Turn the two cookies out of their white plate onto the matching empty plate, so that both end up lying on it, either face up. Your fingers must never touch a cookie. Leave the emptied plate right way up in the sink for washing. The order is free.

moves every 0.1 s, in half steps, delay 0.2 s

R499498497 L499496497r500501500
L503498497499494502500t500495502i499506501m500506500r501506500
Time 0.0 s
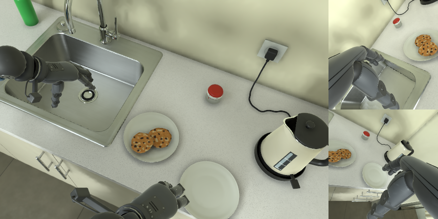C558 R505647284500600500577500564096t517487622i529606624m506607625r482607621e520621200 L445664368500600500423500436096t517513622i529394623m506393625r482393621e360656361

L507502498497486503500t500489502i499511501m500512500r501512500
L513504500496476505500i499512501m500512500r501512500
L516506501494470506500t500489500i499512500m500512500r501512500
L519508500494466506500t500490500i499512500m500512500r501512500
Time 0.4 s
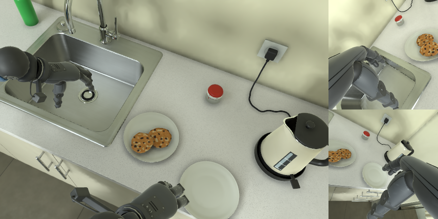C558 R505647284500600500577500564096t517487622i529606624m506607625r482607621e520621200 L447665368498600498430497429082t517503624i528405625m506404625r483404621e364656361

L520508503492464506500t500490500i499511500m500512500r501512500e538484500
L520508503492464506500t500489500i499511500m500512500r501512500e532472498
L518508502492464504500t500490500i499512500m500512500r501512500e527464496
L521510501492464504500t500491500i499512500m500512500r501512500e529466495
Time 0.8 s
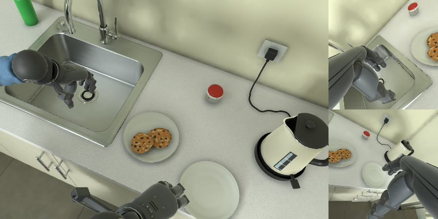C558 R505647284500600500577500564096t517487622i529606624m506607625r482607621e520621200 L451667369495599491448490415059t517493624i527418625m506417625r484417621e371654361

L520510503492464504500t500491500i499511500m500512500r501511500e532468494
L522510503492466504500t500490500i499506500m500505500r500505500e534468492
L522510503493466502500t500490500i500504500m500504500r500504500e532466492
Re502504501 L522512503494464500500t500497499i500504499m500503499e533468490
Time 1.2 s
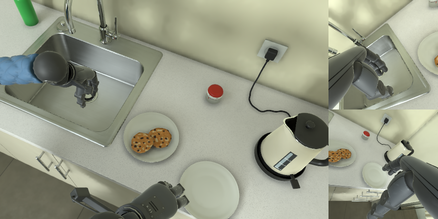C558 R505647284500600500577500564096t517487622i529606624m506607625r482607621e520621200 L456670370495598483476482405030t517480624i525433625m506432625r486432621e378645360

L525512502494464500500t501488497i499509498m500506499e536468487
L527514503492464499500t500498500i500501500m500501500e538476487
L527514503494464500500t500492498i500502499m500501499e540480486
L527516503494464498500t499502501i500495501m500498501e542486487
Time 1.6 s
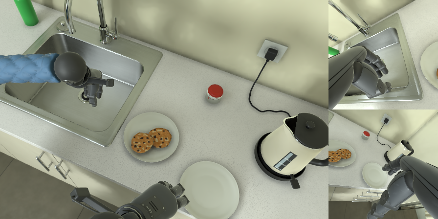C558 R505647284500600500577500564096t517487622i529606624m506607625r482607621e520621200 L461673371500597477500477403016t518470622i525439624m506436624r486434621e383639358

R499498496 L528518503494464498500
L532520504496464499500
L534522505498464499500
L537526504498464499500t500501500
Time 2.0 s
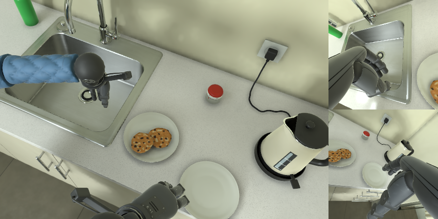C558 R505647284500600500577500564096t517487622i529606624m506607625r482607621e520621200 L468677372507596473526472408019t517471623i525435625m506435625r486434621e391637356

L539530503498464499500
L545538504502464501500
L552546507506464502500
L551554504506468502500
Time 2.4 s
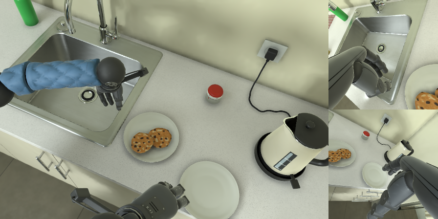C558 R505647284500600500577500564096t517487622i529606624m506607625r482607621e520621200 L478685374515596476553471420021t517472623i525434625m506435625r486434621e407641351

L546558503505478504500
L531552502505488504500
L515542499504494501500
L503526499
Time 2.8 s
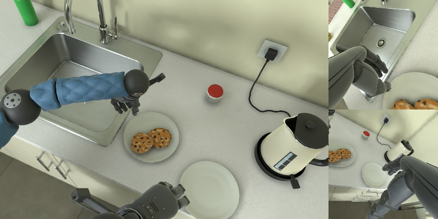C558 R505647284500600500577500564096t517487622i529606624m506607625r482607621e520621200 L488697375516597482567476430021t517472623i525434625m506435625r486434621e422648342

hold
L496498499
hold
hold
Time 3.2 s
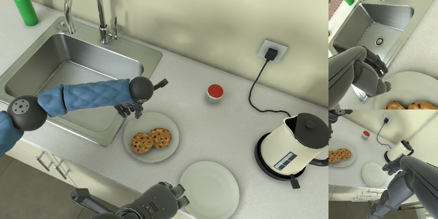C558 R505647284500600500577500564096t517487622i529606624m506607625r482607621e520621200 L489701375516597483568476431021t517472623i525434625m506435625r486434621e423650342

hold
hold
L495496496
L493494496
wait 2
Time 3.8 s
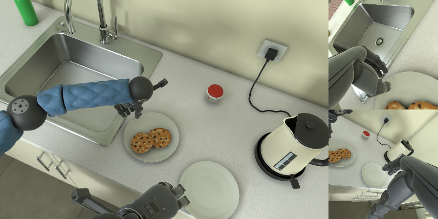C558 R505647283500600500577500564096t517487622i529606624m506607625r482607621e520621200 L489701375516597483568476430021t517472623i525434625m506435625r486434621e422650342

hold
L499516496e511504493
L502536494
L499544496
L499542497
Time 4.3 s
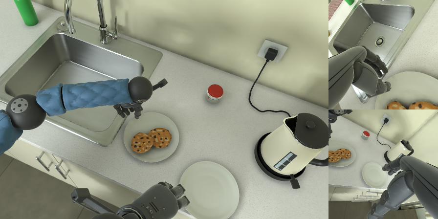C558 R505647284500600500577500564096t517487622i529606624m506607625r482607621e520621200 L489702375517597483568476431021t517472623i525434625m506435625r486434621e422650342

L497532497
L497520497
L497508497
hold
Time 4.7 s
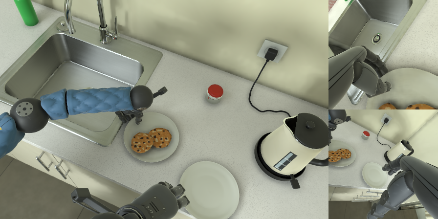C558 R505647284500600500577500564096t517487622i529606624m506607625r482607621e520621200 L489712375516597483568476431021t517472623i525434625m506435625r486434621e422655343

hold
hold
L496498499499500497500t500496500i499505500m500506500r500505500
L496500499497500497500
L496500499494500494500t500496500i499506499m500506499r500506500
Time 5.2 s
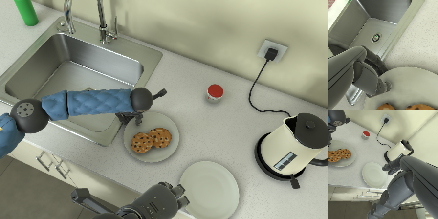C558 R505647284500600500577500564096t517487622i529606624m506607625r482607621e520621200 L489713374517597483568476431021t517472623i525434625m506435625r486434621e422655343

L496500499492500491500t500501500i499506499m500506499r500506500
L496500501492500491500i500505500m500506500r500506500
L496500501491500491500r501506500
L496500499491500491500i500504500m500505500r500505500
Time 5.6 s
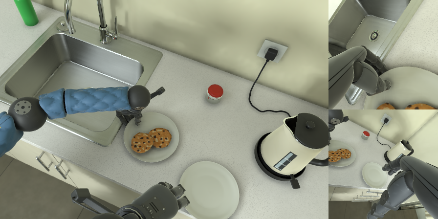C558 R505647283500600500577500564096t517487622i529606624m506607625r482607621e520621200 L489713375522595478566469432010t517469623i524442624m506443624r486442621e419656345

L496500499491500491500i500505500
L496500499489500490500t501492499i500503499m500502499r500504500
L496498499487500489500t501491498
L496494499486500485500t501489497i500504498m500503498r500504499
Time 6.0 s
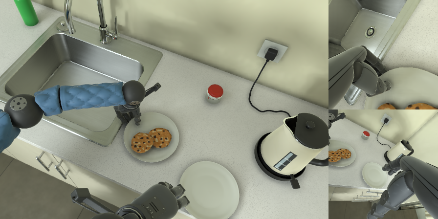C558 R505647284500600500577500564096t517487622i529606624m506607625r482607621e520621200 L489714375527592472564461434007t517470623i524446625m506447625r487448621e417656347

L494492500483500482500i500505498m500504498
L493492502478500478500t501492498i499506498m500505498r500504498
L495494503474500477500t501491498i500506498
L496494501473500474500t501490497m500504498
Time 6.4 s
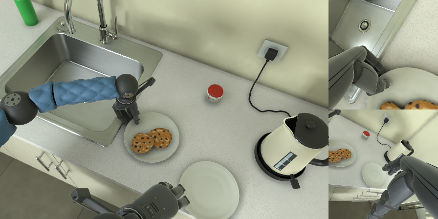C558 R505647284500600500577500564096t517487622i529606624m506607625r482607621e520621200 L489713375538583460558445440001t517465622i524448624m506448624r487450621e409659352

L494494500473500474500t501489497i499506498m500504498
L494492500475500475500t501488496i499507497m500505498e475516511
L496492501475500475500t501486496e478516508
L496492501473500474500t501485495i499508497m500505498e484520505
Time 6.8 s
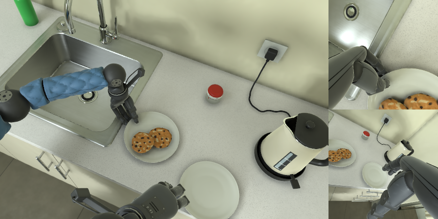C558 R505647284500600500577500564096t517487622i529606624m506607625r482607621e520621200 L489712375551568447547426452000t517465623i524449624m506449624r487452621e404662354

L496494501473500474500t501484495m500505498
L496490499473500474500t502482494i499509497m500506498
L496490499475500475500
L496488499475500473500t502480492i499509496m500506497
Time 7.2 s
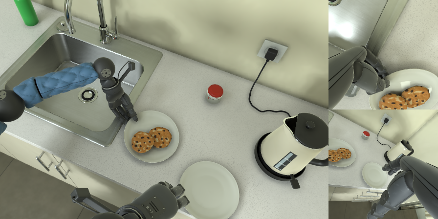C558 R505647284500600500577500564096t517487622i529606624m506607625r482607621e520621200 L489710375562545436531411468000t517465623i524450624m506450624r487453620e398666356

L497488497473500472500t502478491i499510495m500507496r500501500
L497484497472498472500
L499482497473500474500t503474490
L499486497483500482500
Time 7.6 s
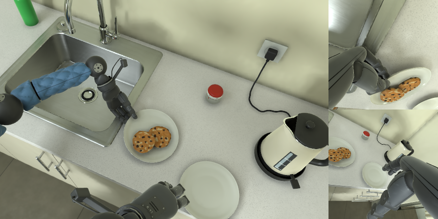C558 R505647284500600500577500564096t517487622i529606624m506607625r482607621e520621200 L488708375568519430513402486000t516467624i524451624m506450624r487453620e396672357

L497492495492500491500t503473489i499511495r500501499
Lt503472488m500508496r500502499
L497494495
Lt504470487i499513494m500509496r500501500
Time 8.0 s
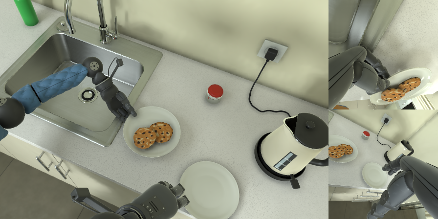C558 R505647284500600500577500564096t517487622i529606624m506607625r482607621e520621200 L488706376570501428501400499000t516466624i524451624m506450624r488454619e395676356

hold
L500494494
L501494492
L501494492
